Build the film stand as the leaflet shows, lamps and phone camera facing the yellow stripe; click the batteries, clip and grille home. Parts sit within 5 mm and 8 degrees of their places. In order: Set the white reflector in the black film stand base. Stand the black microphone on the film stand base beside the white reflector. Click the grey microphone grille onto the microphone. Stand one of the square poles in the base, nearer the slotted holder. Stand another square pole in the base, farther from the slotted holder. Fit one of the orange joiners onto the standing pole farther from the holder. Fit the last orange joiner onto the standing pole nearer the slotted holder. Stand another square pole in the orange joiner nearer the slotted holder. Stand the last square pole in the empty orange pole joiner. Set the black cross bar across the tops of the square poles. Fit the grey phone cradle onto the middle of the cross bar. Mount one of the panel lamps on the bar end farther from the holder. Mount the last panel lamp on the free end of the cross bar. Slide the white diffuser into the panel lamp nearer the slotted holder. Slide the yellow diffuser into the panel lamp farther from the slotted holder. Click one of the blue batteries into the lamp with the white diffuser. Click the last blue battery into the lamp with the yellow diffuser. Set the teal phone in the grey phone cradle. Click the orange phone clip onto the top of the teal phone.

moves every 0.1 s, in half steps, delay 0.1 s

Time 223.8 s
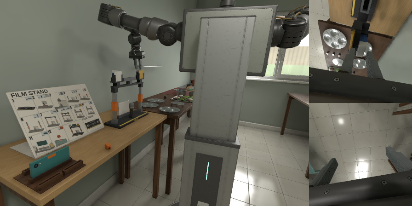C513 R679516552500600500405500532110e707431501 L473514580513596525410500544035e434438511

L500486500
L500494500
hold
hold
B500500502
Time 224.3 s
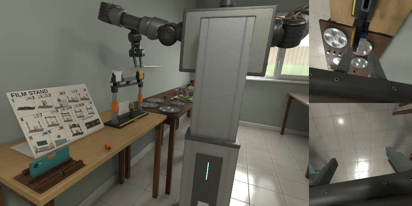C513 R679516553500600500405500532110e707431501 L473512580513596525410500544035e434437510

B500500508
B500500518
B500500530
R496498500 L496502498 B500500541
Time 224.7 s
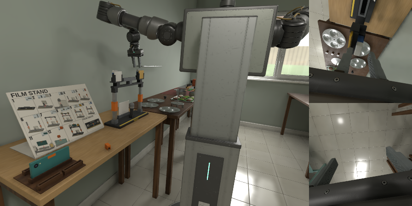C513 R672516559500600500404500526110e705431507 L465512574511596526408500538035e431437504

L494502498 B500500550
R496500502 B500500558
R498500502 L498498498500498500500 B500500566
B500500573
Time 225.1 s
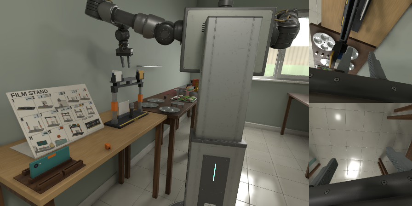C513 R654516572500600500401500512110e692431527 L446512556507596527403500524035e423437479

B500500578
L499500498 B500500582
B500500583
B500500584
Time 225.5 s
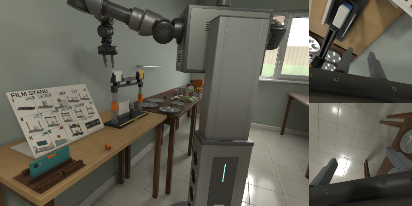C513 R623516586500600500401500489110e670431552 L424512523501596528400500501035e419437443

B500500584
B500500580
B500500574
B500500570
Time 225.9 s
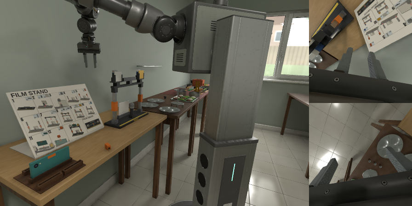C513 R589516593500600500406500466110e643431570 L410512486494596527403501478035e424437407

B500500564
L502500501 B500500555
B500500545
R503500500 B500500535
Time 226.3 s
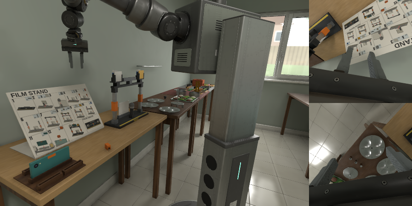C513 R564516593500600500413500451110e622431580 L405512458490596526407501462035e432437383

L503498503 B500500525
R504500502 B500500513
R504500502 L502498506500502500500
L501500504
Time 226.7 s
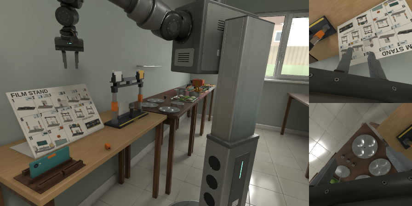C513 R558516592500600500415500447110e615431582 L405512451489596526409501458035e435437376

hold
hold
hold
L502508490500504500500
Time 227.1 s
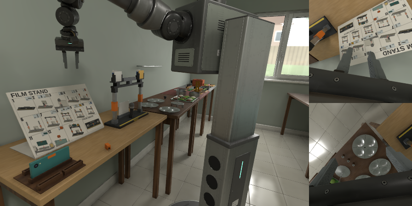C513 R558516592500600500415500447110e616431582 L405512451489596526409501458035e435438376

L503520479497508500500
L505538462496514498500
L506556445493522498500
L509572430492528496500
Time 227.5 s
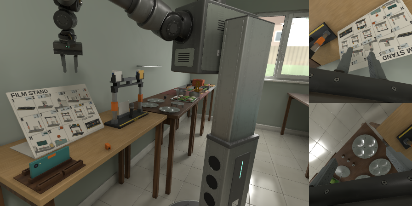C513 R558516593500600500415500447110e616431582 L406520444492597524405500468035e437438373

L510582419490532498500
L507584415489532499500
L509584414489532499500
L509584414489532499500
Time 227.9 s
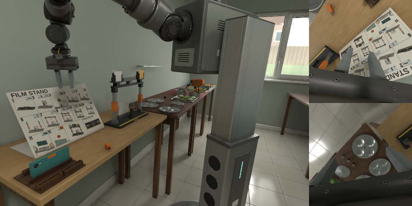C513 R558516592500600500415500447110e616431582 L408539425499599517400501493035e439438370

L509584414489534499500
L508584415488534502500
L508584415488534502500
L507584415488532502500
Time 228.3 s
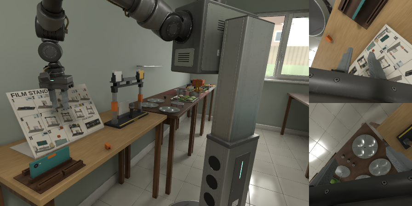C513 R558516592500600500415500447110e616431582 L409555409502599510401501514035e438441370

L508586415490532503500
L507586418490532503500
L508586425491530505500
L505580441493524504500
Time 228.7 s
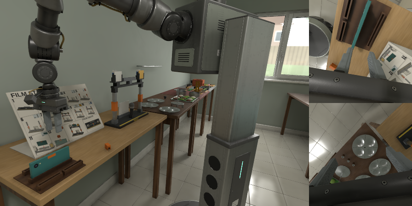C513 R558516592500600500415500447110e616431582 L411575391501600502408500538035e435448372

L504572455494516502500
L501552476497508503500
L502534490498504501500
L500516500
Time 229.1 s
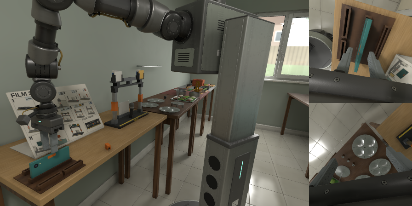C513 R558516592500600500415500447110e616431582 L411585386501600500410500544035e432457374

hold
L500498500
hold
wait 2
L500506503
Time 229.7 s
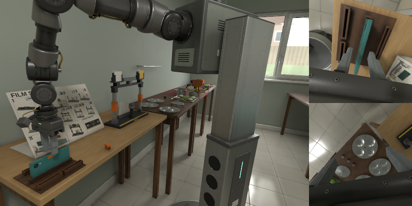C513 R558516592500600500415500447110e616431582 L411585386500600500410500544035e432457374

L498512504
L497524505
L497534503498500501500
L501534502
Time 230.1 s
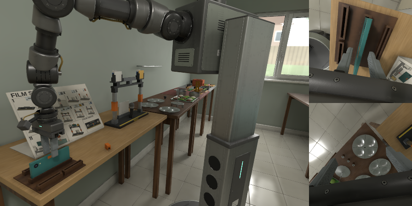C513 R558516592500600500415500447110e616431582 L411589387500600500410500544035e431462375

L500524500
L500512500
hold
hold
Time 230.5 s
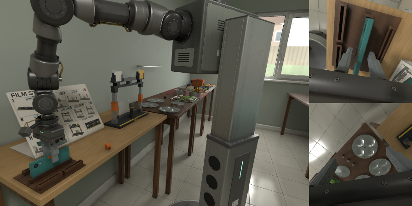C513 R558516592500600500415500447110e616431582 L411593387500600499410500544035e431465376

L500498500501500502465
hold
L500500500500500500500
hold
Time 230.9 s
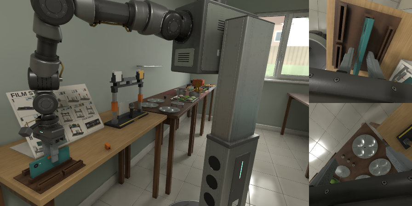C513 R558516592500600500415500447110e616431582 L411593387499600500410500544015e431464375

hold
hold
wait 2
L500486500
L500470500
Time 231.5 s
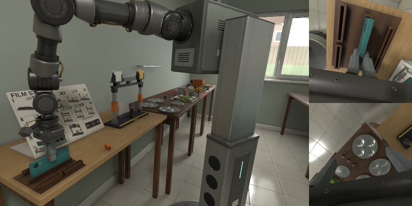C513 R558516592500600500415500447110e616431582 L411592387500600500410500544008e431464375

L500446500
L504426505
L512414514502500499500
L522418529
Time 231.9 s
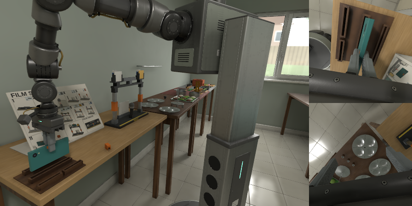C513 R558516592500600500415500447110e616431582 L412577389500600500410500544008e433452373

L535438551503500497500
L546462571506500498500
L556480589507500496500
L562488596507500496500
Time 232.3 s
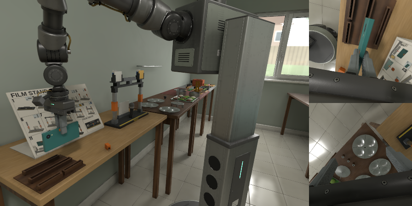C513 R558516592500600500415500447110e616431582 L420569402501600503410500544008e435446372

L565492599507500496500
L566494601507500496500
L565494599508500494500
L565492599509500495500
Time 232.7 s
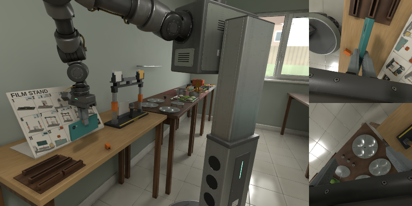C513 R558516592500600500415500447110e616431582 L436568425504599509410500544008e432453374

L566492601507500496500
L565494599507500496500
L563494601507500496500
L563492601507500496500
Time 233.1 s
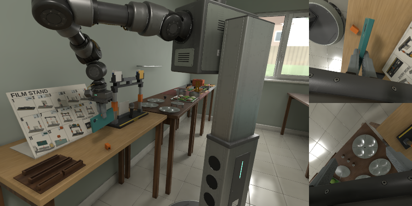C513 R558516592500600500415500447110e616431582 L449567446507599514410500544008e427470381

L566492601507500496500
L568492603507500496500e480598598
L566492601507500496500e481576615
L566492601507500496500e483550632
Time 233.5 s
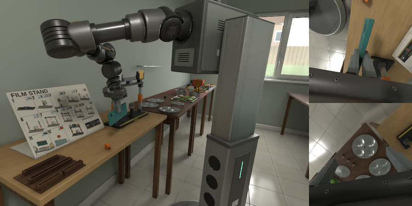C513 R558516592500600500415500447110e616431582 L461565464509598519410500544008e423490401

L569488598506500495500e485530638
L570482593505500496500e489508645
L572472583505500496500e497484649
L575462578e503464659
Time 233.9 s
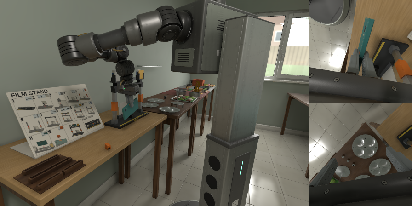C513 R558516593500600500415500447110e616431582 L477561485511597523410500544008e421493431

L571452569e513438659
L561444564498500501500e522414654
L537436566497500503500e522388623
L508434569494500502500e521378581
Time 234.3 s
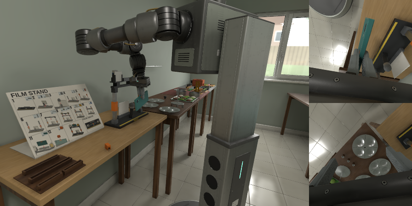C513 R558516593500600500415500447110e616431582 L487551497510597522410500544008e425476461

L481432574491500502500e519370547
L460430577490500503500e519372529
L450428581491500505500e517398517
L449428582491500505500e521422519
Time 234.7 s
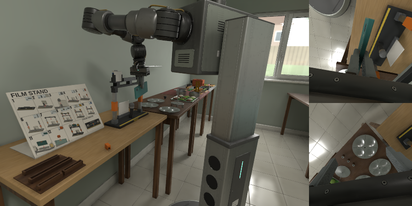C513 R558516592500600500415500447110e616430582 L479535515507599514410500544008e428452469

L450432578491500505500e531426524
L450430578491500505500e538426530
L452430579490500506500e546428537
L452430579490500506500e557428543
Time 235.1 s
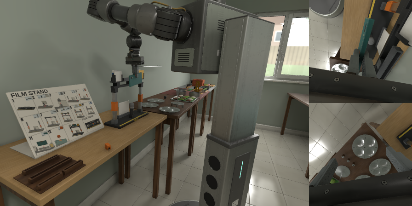C513 R558516592500600500415500447110e616431582 L469521532504600506410501544008e436437475

L452436577492500506500e560440546
L455448571492500506500e563450547
L464468556494500505500e556468545
L472486542495500504500
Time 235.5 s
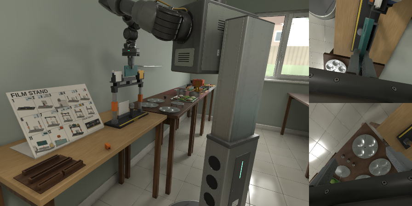C513 R558516593500600500415500447110e616430582 L461513544501600501410501544008e448427485

L482504523
L492512509
hold
L499502498
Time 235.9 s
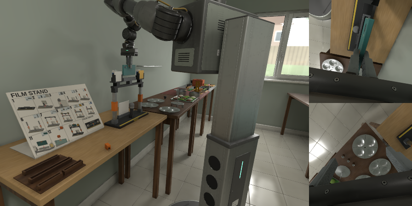C513 R558516592500600500415500447110e616431582 L459514547500600500410500544008e451428488

hold
hold
L503500500498500501500
L502502499
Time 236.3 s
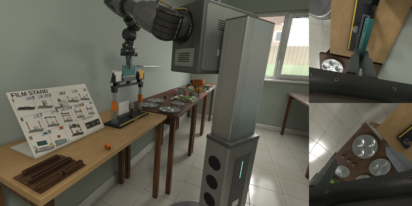C513 R558516593500600500415500447110e616431582 L459514547500600500410500544008e451428488

L502506499
L502506499
L503508497500498503500
L502508499
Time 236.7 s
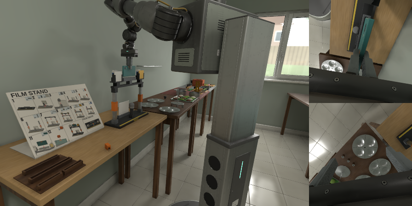C513 R558516592500600500415500447110e616431582 L459516547499600499410499543008e451429488

L502510499500500500500
L500510500
L500510500
L499510498
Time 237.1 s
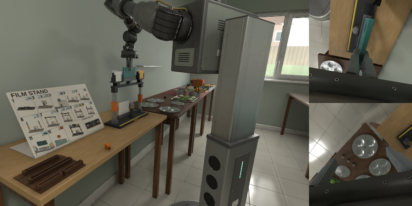C513 R558516593500600500415500447110e616431582 L459518547499600499410500544008e450430489

L500510497
L502510499
L500510500
L500510500
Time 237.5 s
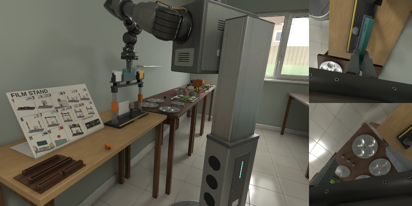C513 R558516593500600500415500447110e616431582 L459521547499600499410500544008e450432489

L500508500
L502504499
hold
hold
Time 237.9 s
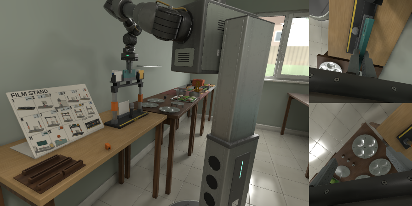C513 R558516592500600500415500447110e616431582 L460522547499600500410499543008e450433489

hold
L499502498500500500513
hold
hold
L500500500
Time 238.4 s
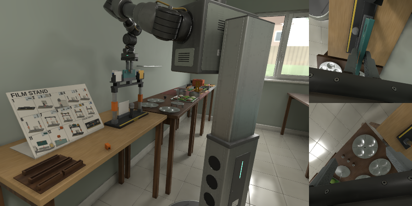C513 R558516592500600500415500447110e616431582 L459522547499600500410499543021e449433489

L500498500
L500488500
L502474499
L503456495500496500500
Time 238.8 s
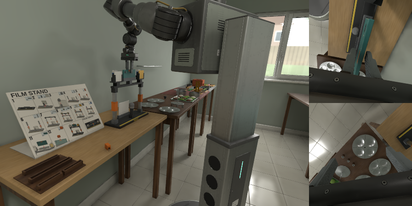C513 R558516593500600500415500447110e616431582 L459520547499600500410499543021e450431489

L508444485500490500523
L519444466500484500500e496458470
L528452446500482500500e491452458
L538470424500478500500e481456446
